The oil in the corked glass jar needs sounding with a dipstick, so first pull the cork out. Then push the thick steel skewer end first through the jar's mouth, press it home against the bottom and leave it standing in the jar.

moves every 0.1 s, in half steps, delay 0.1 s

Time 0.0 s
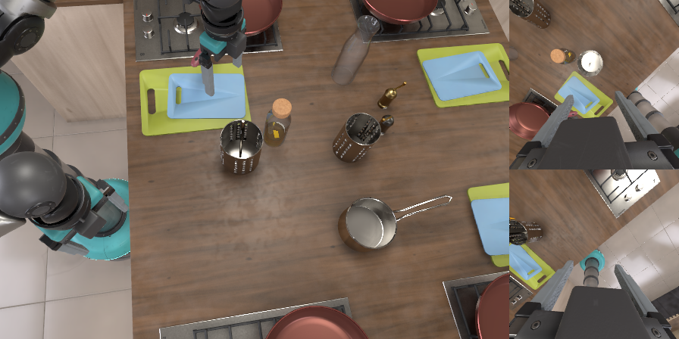C569 R444653277500600500440500420080e385604248 L493656359500600500441500419080e447600408

hold
L507506502498502497500
L518516504493506490500
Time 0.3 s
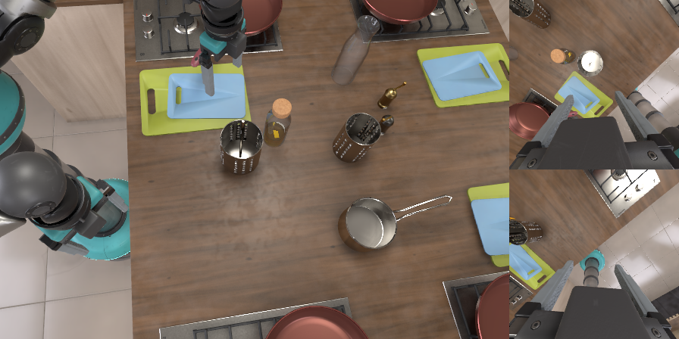C569 R444653277500600501440500420080e385604248 L494657359501600500440500420080e447601408

L530528510485510484500
L541536514480510477500
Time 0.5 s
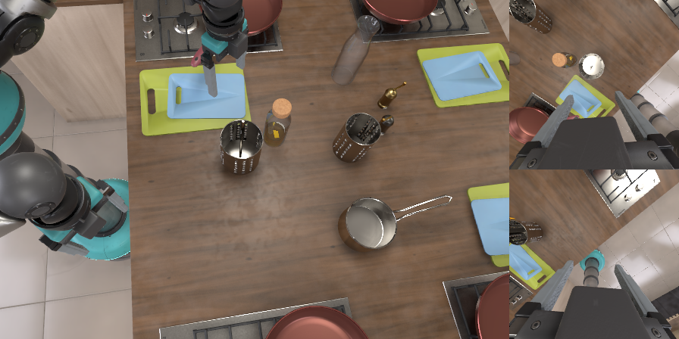C569 R444653277500600501440500420080e385604248 L497660360507600495438500422080e446605412

L546544518478510474500
L547548520477512472500
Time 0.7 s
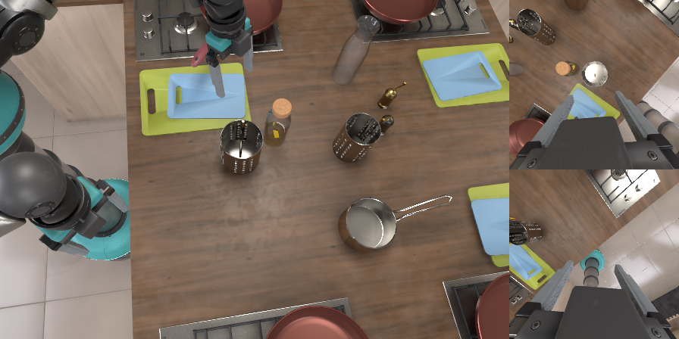C569 R444653277500600501440500420080e385604248 L500663362513598488435500424080e446608415

L544550519477512472500
L542550519478510474500e487674522
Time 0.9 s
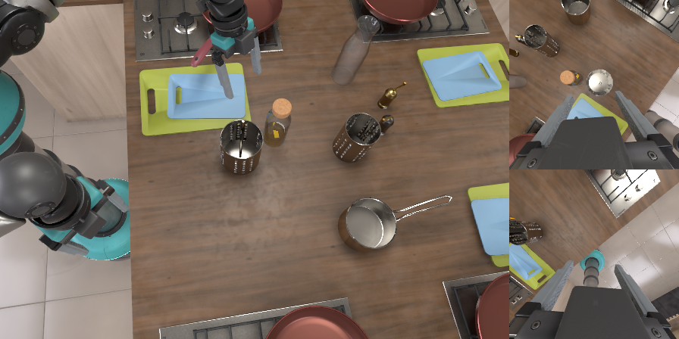C569 R444653277500600501440500420080e385604248 L506670364524594476431500428080e444628423

L538552521476510475500e478670504
L536558525476510475500
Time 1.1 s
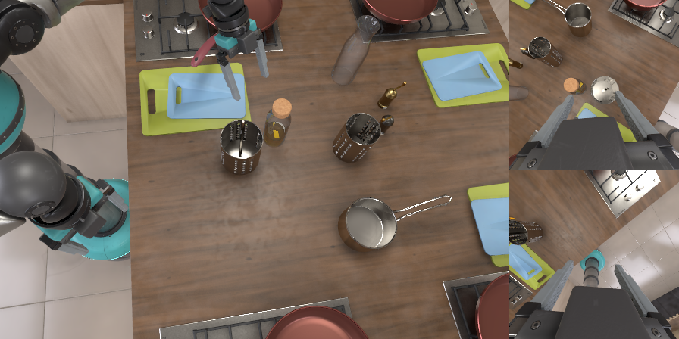C569 R444653277500600500440500420080e385604248 L511675366531589467428499431080e442647424

L532564533476510475500
L531564534474510475500
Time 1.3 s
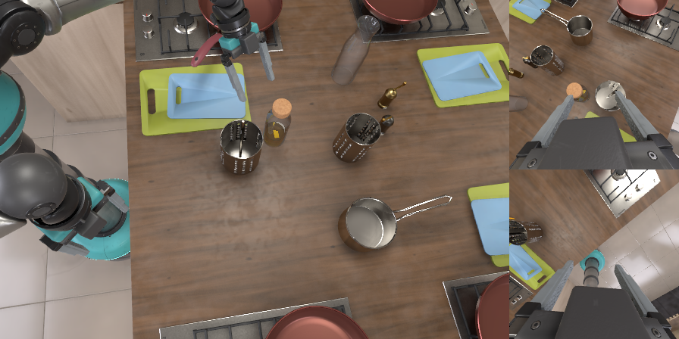C569 R444653277500600501439500420080e385605248 L513680368536584460426500433080e439654423

L529570538474510475500
L526572538475510476500
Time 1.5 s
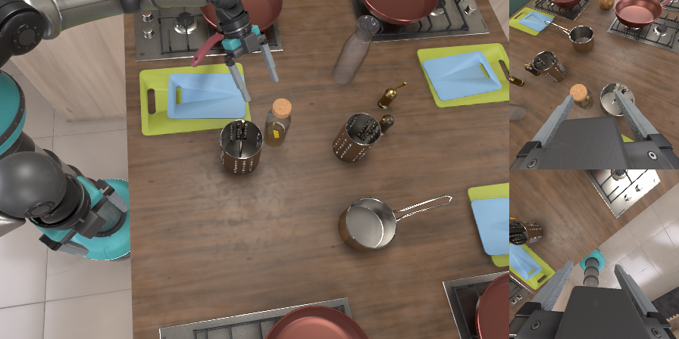C569 R444653277500600501440500420080e385605248 L517690373542574447422499437080e431670421

L523574538473510478500
L520574540474510479500
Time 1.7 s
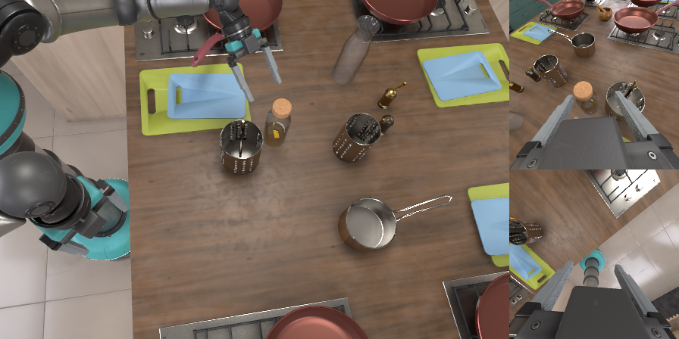C569 R444653277500600501440500420080e385605248 L519696375544567441420499440080e429674420

L518566537478508481500
L512554529482508486500
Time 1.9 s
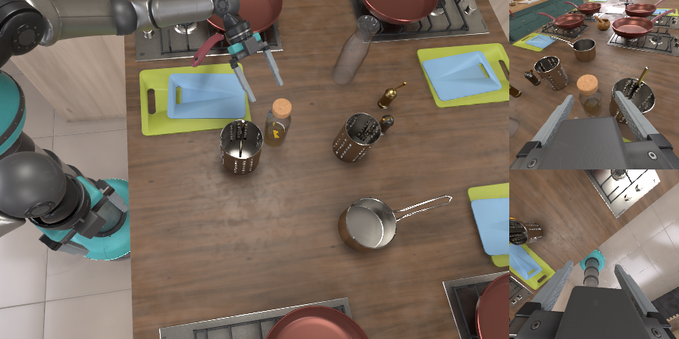C569 R444653277500600500440500420080e385605248 L522705380547555431418499443080e426681415

L507538520487506490500
L504522512492504493500
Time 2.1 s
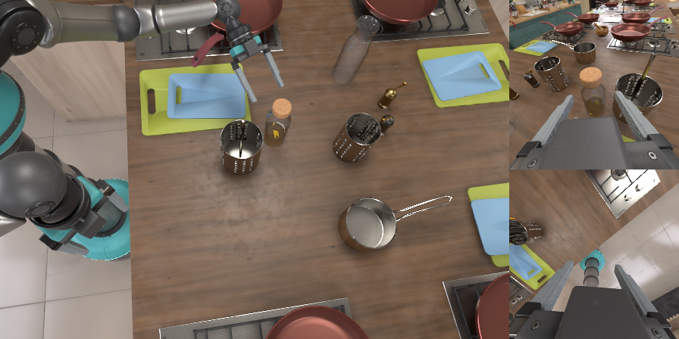C569 R444653277500600500440500420080e385605248 L523709383547549427416499445080e428682413

L502512506
hold
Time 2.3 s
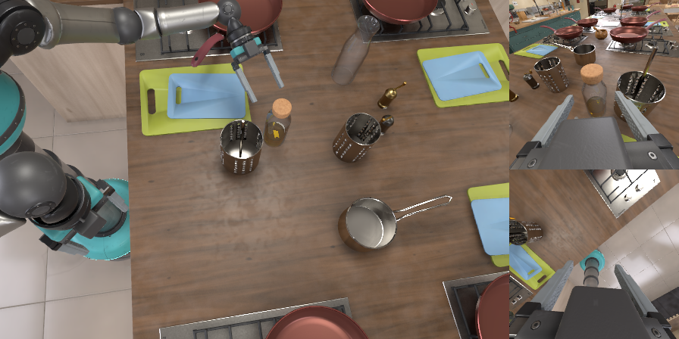C569 R444653277500600500440500420080e385605248 L523711383547547426416500446080e428682412

hold
hold
L506516491
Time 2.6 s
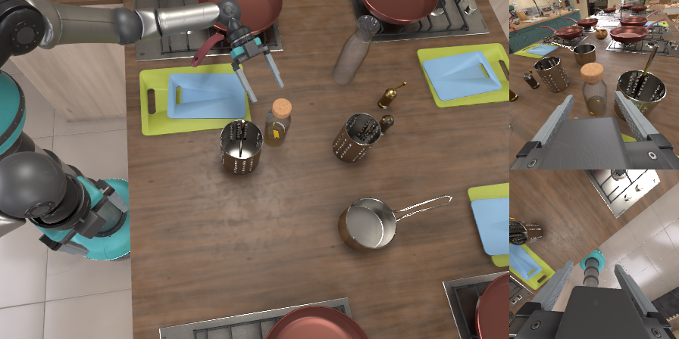C569 R444653277500600500440500420080e385605248 L523711383547547426416500446080e428682412

L513532480
L518546474
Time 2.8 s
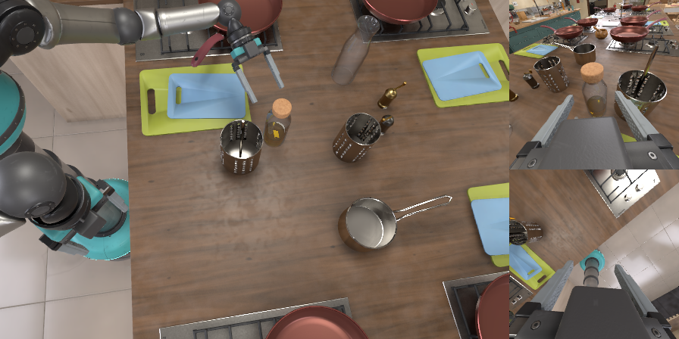C569 R444653277500600500440500420080e385605248 L523712383547548426416500446080e429683412

L520550470
L522550466
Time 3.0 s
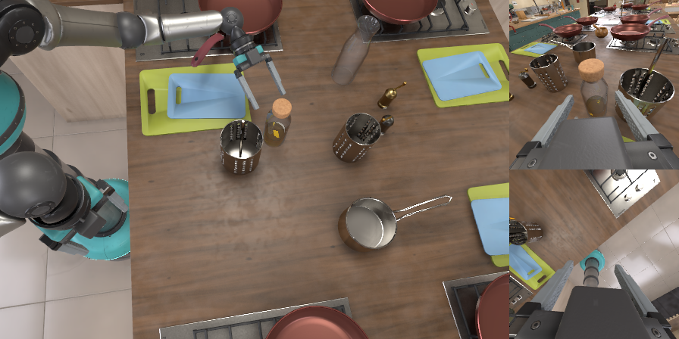C569 R444653277500600500440500420080e385605248 L525717380547548426416500446080e431684409

L525548464
L524540465
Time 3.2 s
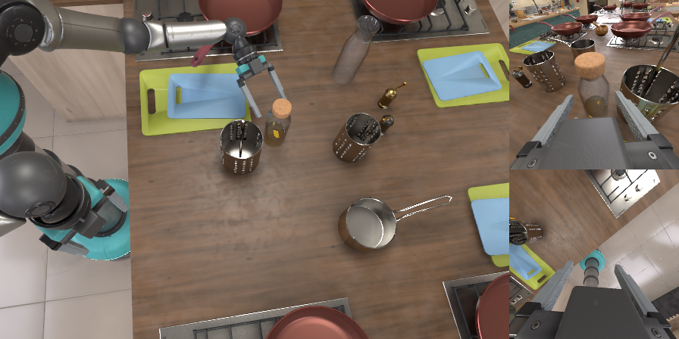C569 R444653277500600500440500420080e385605248 L527722376547547426416500446080e434684405

L522530469
L516522475
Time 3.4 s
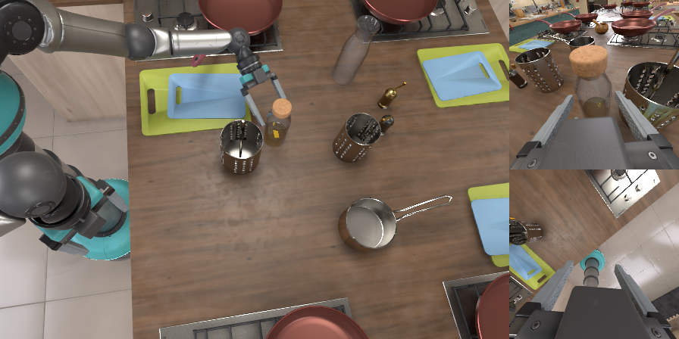C569 R444653277500600500440500420080e385605248 L531727371547547426416500446080e439684400

L512516483
L507510490
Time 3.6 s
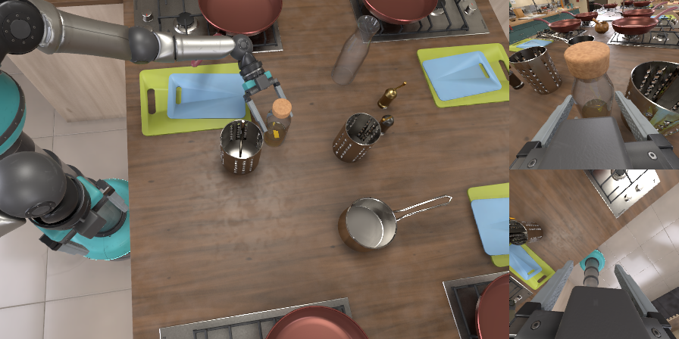C569 R444653277500600500440500420080e385605248 L532729369547547426416500446080e440683398

hold
hold
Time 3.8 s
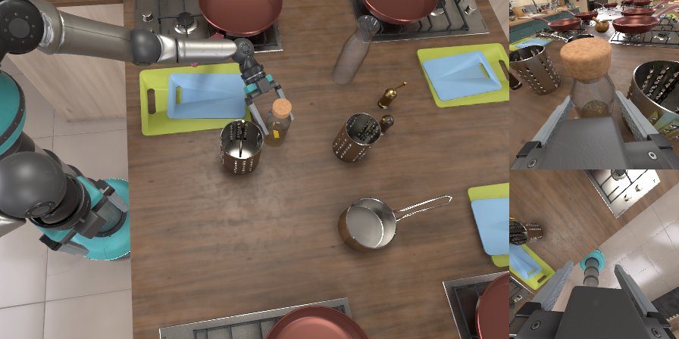C569 R444653277500600500440500420080e385605248 L533730368547547426416500446080e441683397

hold
L500500500500500500460
L500500500500500500460
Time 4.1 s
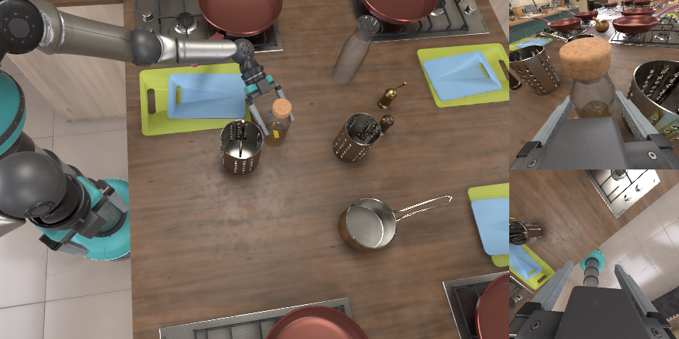C569 R444653277500600500440500420080e385605248 L533730368547548426416500446080e441683397

L500500500500500500460
L500500500500500500460
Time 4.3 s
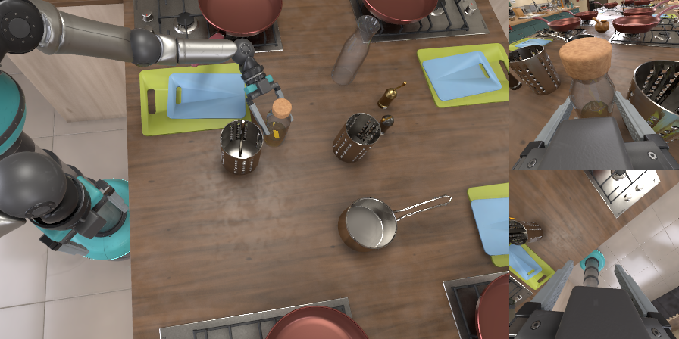C569 R444653277500600500440500420080e385605248 L533730368547548426416500446070e441683397

L498500501500500500490
L498500501500500500490
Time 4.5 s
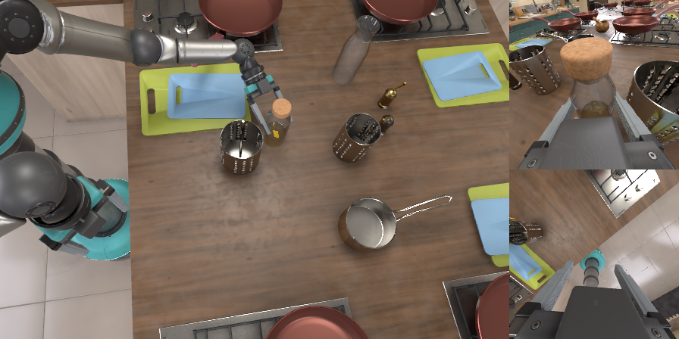C569 R444653277500600500440500420080e385605248 L533730368547548426416500446068e441683397

L500490500500500500490
L500474500
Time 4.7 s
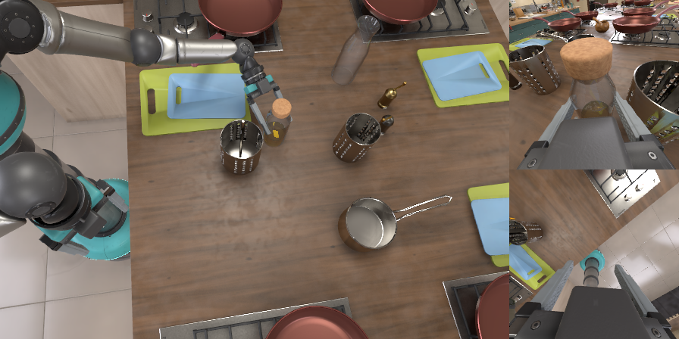C569 R444653277500600500440500420080e385605248 L533730368548547426416500446068e441683397

R500500500499498498500 L503448500499500498500
L500428500
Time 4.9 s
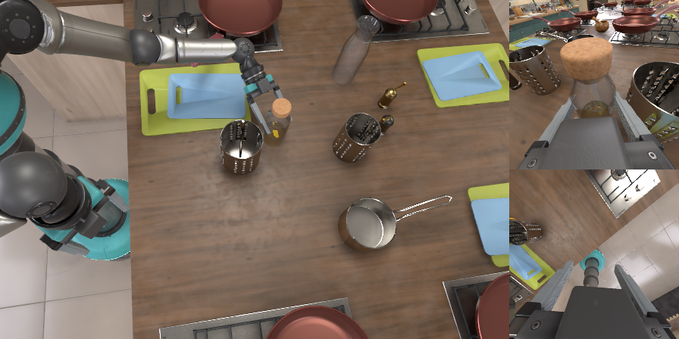C569 R444653277500600500440500420080e385605248 L533727368547548426416500446068e439684399

L500410500
L500398500
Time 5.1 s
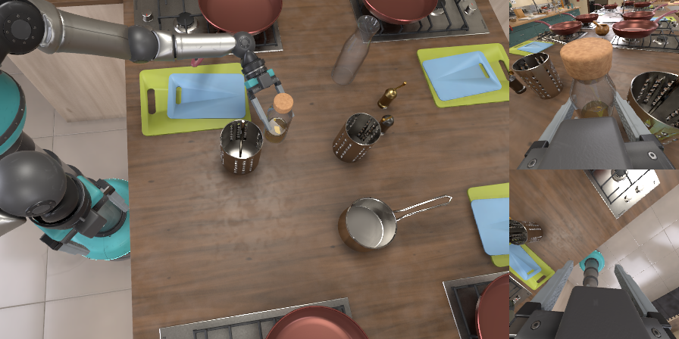C569 R444653277500600500440500420080e385604248 L533719368547548426416500446068e437683402

L499392488
L491398472499500498500
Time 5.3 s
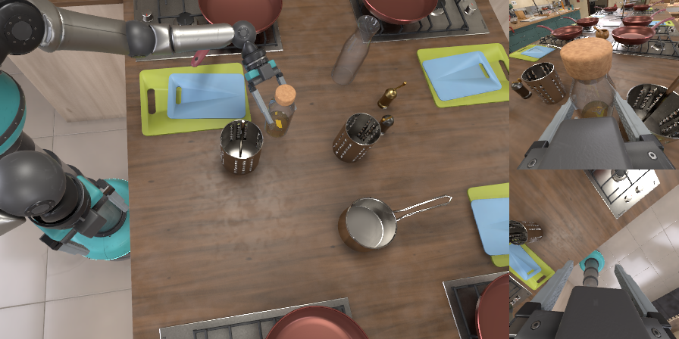C569 R444653277500600500440500420080e385604248 L533711368548548426416500446068e437682404

L487412450499498498500
L480436427499496498500
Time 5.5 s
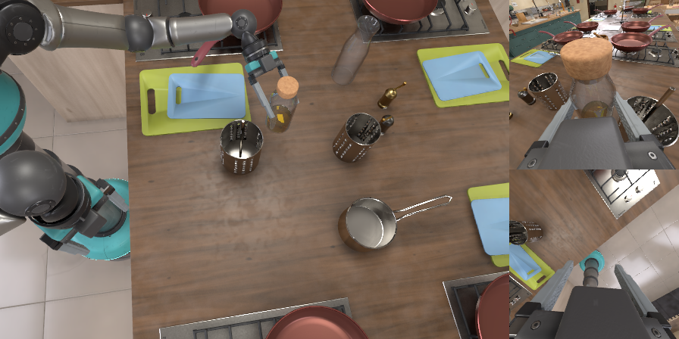C569 R444653277500600500440500420080e385604248 L532700366548548426416500446068e436681406

R505502506499498498500 L474456409497496500500
R515506516495492494500 L471472402497496500500
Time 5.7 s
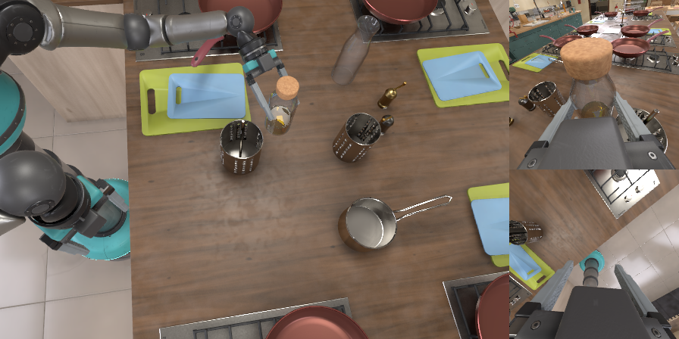C569 R444653277500600500440500420080e385604248 L529692356549548428417500444068e434683406

R527512530492486486500 L466484401497496500500
R538518541488480481500 L458496404497496500500
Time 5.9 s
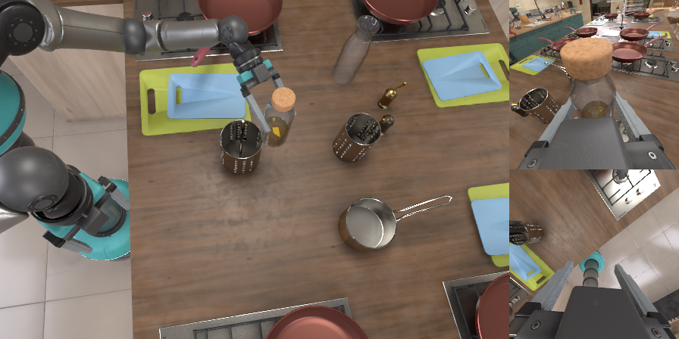C569 R447654280504600498443500418080e387604250 L526690345551548428418500442068e433685404

R546524548488478477500 L450508410499496498500
R553528550488476474500 L446520415499496498500
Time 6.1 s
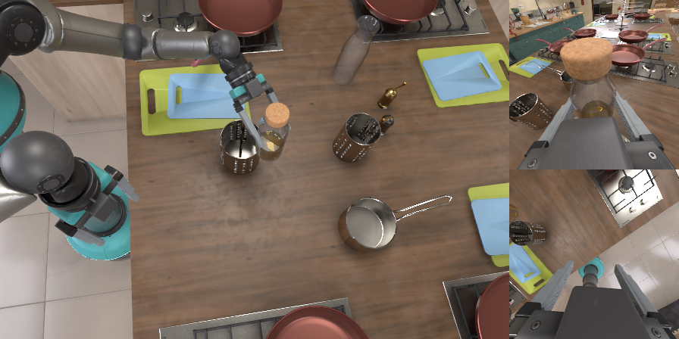C569 R450655283509599495448500415080e388605251 L523690338552548429419500441068e432687403

R556530551488476474500 L442530419497496500500
R557532550490476473500 L440536423497496500500
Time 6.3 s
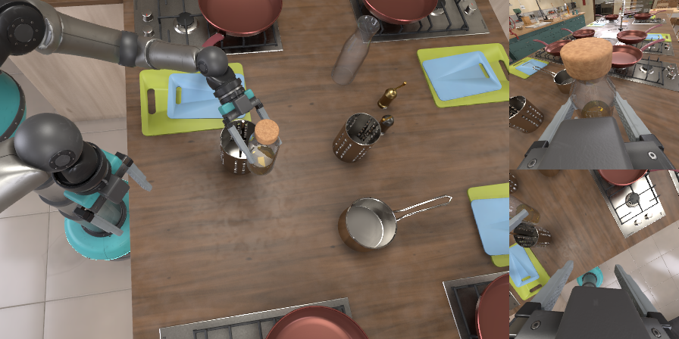C569 R456658288519598491456500410080e391605254 L517692329553548430420501440068e429690400

R558534547491474472500 L437540430498496501500
R559538546491474472500 L437544432498496501500
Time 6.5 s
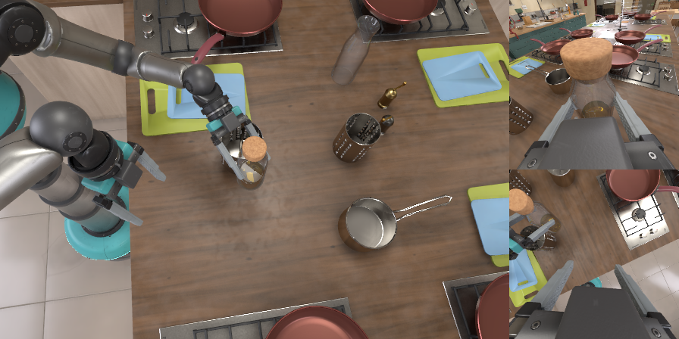C569 R462662293529595489464500407080e394607256 L511696320555547431421500438068e425695396

R560538543494476472500 L438544437500496500500
R557538540495478474500 L442544443500496500500
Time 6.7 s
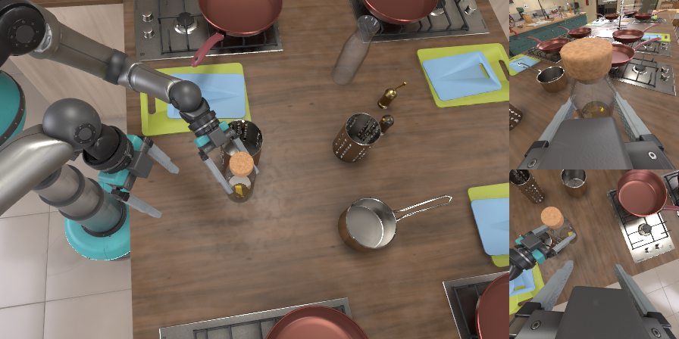C569 R470667299542590489475499403080e398611259 L502703311556547432423500436068e417701389

R548532534497482480500 L452536453
R536524525498486484500 L463528468
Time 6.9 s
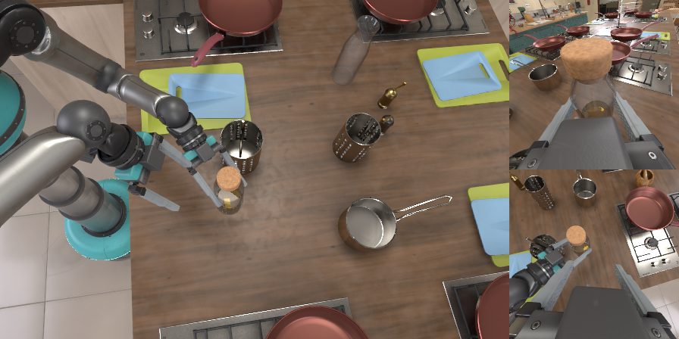C569 R475670302549587490481500402080e399612260 L498706307557547433424500435068e414702387

R524514515499492488500 L478516481500498500500
R512510509500496493500
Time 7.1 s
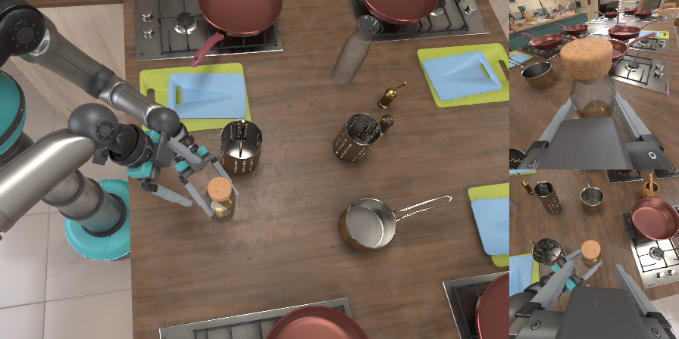C569 R479673305554584492487500401080e401614261 L494710303557547433424500435068e410704385

R505504504500498497500
hold
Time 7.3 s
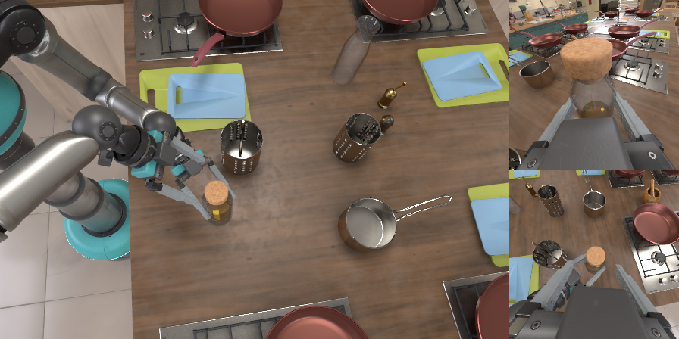C569 R481674306557582493488500401080e401616262 L492711302558547433425500434068e408704383

hold
hold
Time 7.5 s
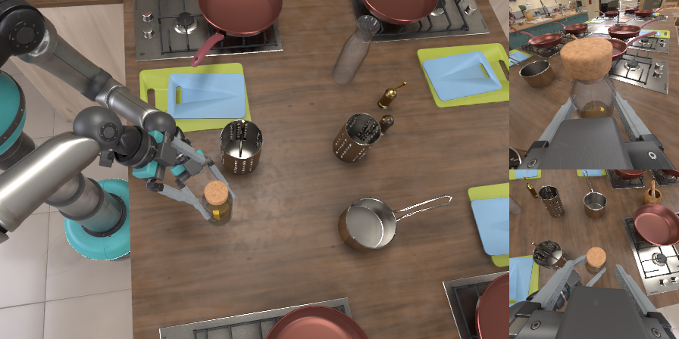C569 R481674306557582493489500401080e401616262 L492711302558547433424500434068e408704383

hold
hold
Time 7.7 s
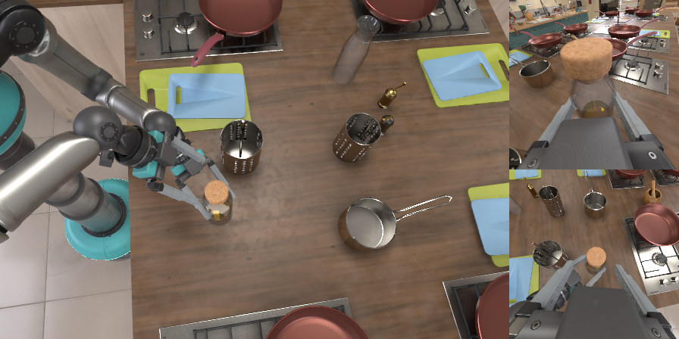C569 R481674306557582493489500401080e401616262 L492711302558547433424500434068e408704383

R508514497500500500494
R520530493
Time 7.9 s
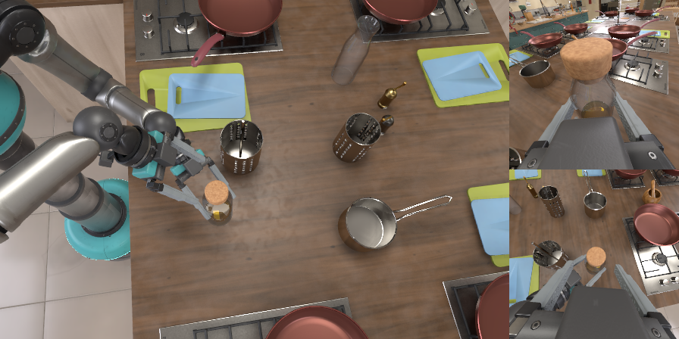C569 R481674306557582493489500401080e401616262 L492711302558547433424500434068e408704383

R528544491
R532546493
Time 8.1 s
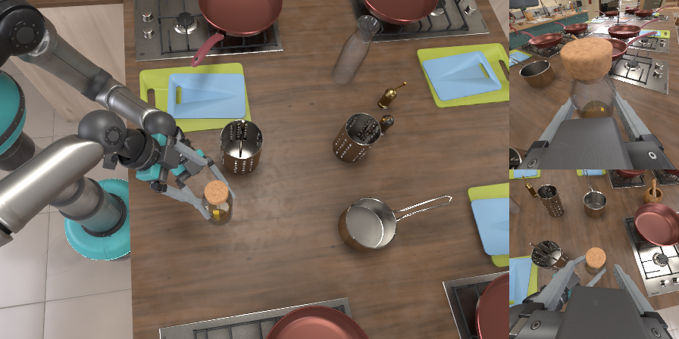C569 R483677305557582493489500401074e402618262 L492711302558547433424500434068e408704383

R529544496
R525536496
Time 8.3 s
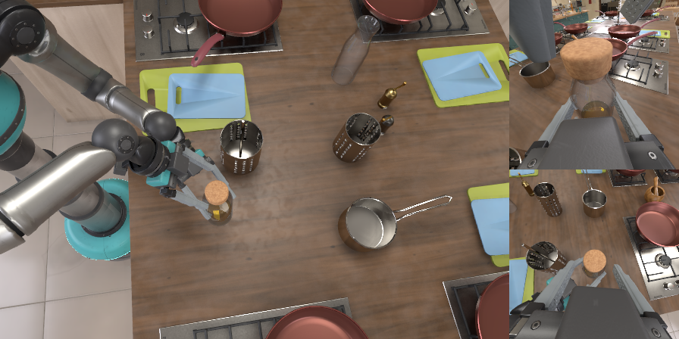C569 R487683304557582493489500401074e404623264 L492711302558547434424500434068e408704383

R519528498
R514520499
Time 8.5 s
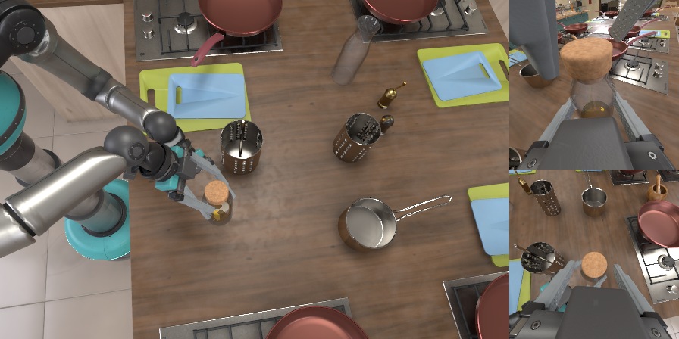C569 R490687304557582493489500401074e405625266 L492711302558547433424500434068e408704383

R507512500
hold
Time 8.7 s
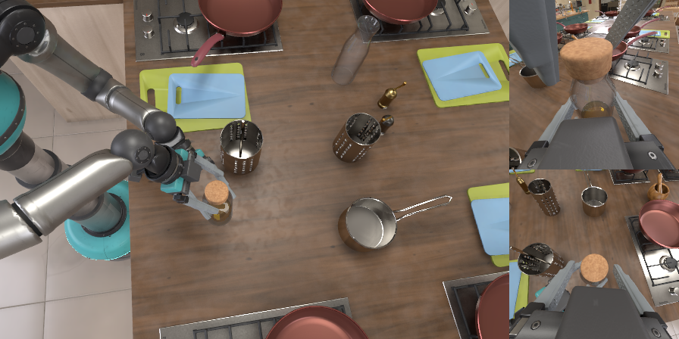C569 R491689304557582493489500401074e406626266 L492711302558547433424500434068e408704383

hold
hold
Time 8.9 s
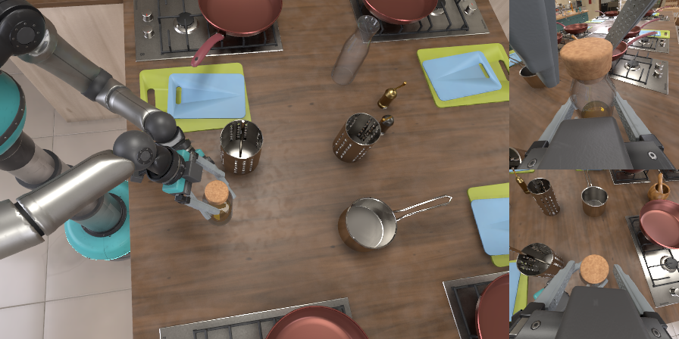C569 R491689304557582493489500401074e406626266 L492711302558547433424500434068e408704383

R500498500500500500460
R500498500500500500460
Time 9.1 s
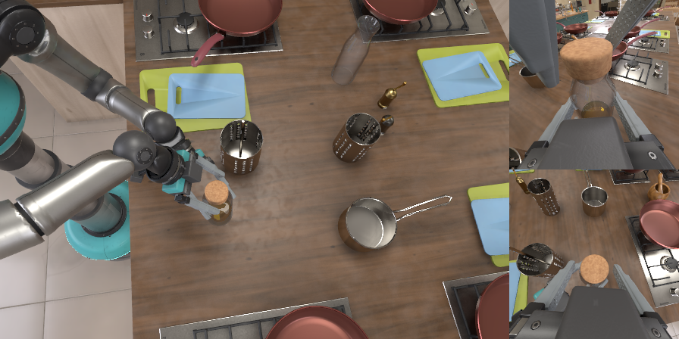C569 R491689304557582493489500401074e406626266 L492711302558547433424500434068e408704383

R500498500500500500460
R498500501500500500460
